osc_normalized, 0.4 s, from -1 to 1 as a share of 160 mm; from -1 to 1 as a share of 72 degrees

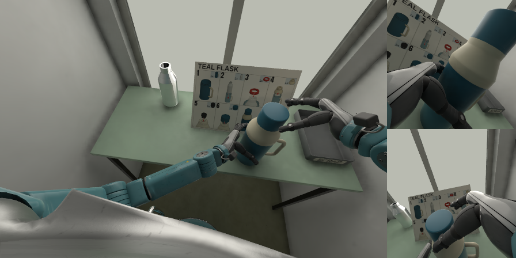R 479 -169 295, 19 78 -60, 97 -24 0, 96, tips 15 -10 124, 23 100 126, 6 104 125. L 474 -130 119, 22 -93 -31, -97 -23 0, 96, tips 15 31 111, 21 -125 110, 4 -127 110. Camera 133 18 642, 55 14 -83, 25 -97 0

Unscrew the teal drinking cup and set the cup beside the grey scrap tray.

[0.033, 0.144, -0.102, 0.000, 0.000, 0.000, -1.00, 0.000, 0.000, 0.000, 0.000, 0.000, 0.000, 0.000, 0.000, 0.000, 0.017, -0.091, -0.036, 0.000, 0.000, 0.000, -1.00, 0.000, 0.030, -0.015, 0.000, -0.022, -0.005, 0.000, -0.006, 0.005]
